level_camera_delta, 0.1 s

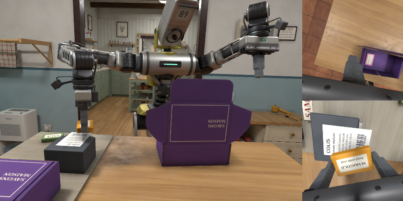R -215 224 640, 0 100 0, -28 0 96, 80. L 358 41 666, 2 97 -25, -100 0 -7, 0. Base. Camera 355, 1 21 98, 100 -3 0

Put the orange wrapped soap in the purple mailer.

R563493521500508500495 L500500500500500500501 B500500500
